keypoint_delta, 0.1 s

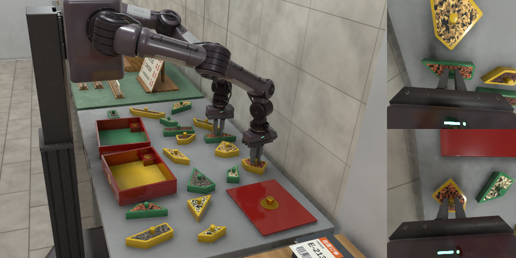R 263 754 1281, 0 100 0, -88 0 -48, 14. L 135 755 1500, 0 100 0, -97 0 -22, 14. Base. Camera 795, 2 44 90, 100 -4 0

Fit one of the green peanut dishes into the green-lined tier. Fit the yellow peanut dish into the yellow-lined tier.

R500496499487501493512501507 L500496500514500503487500497 B500500500
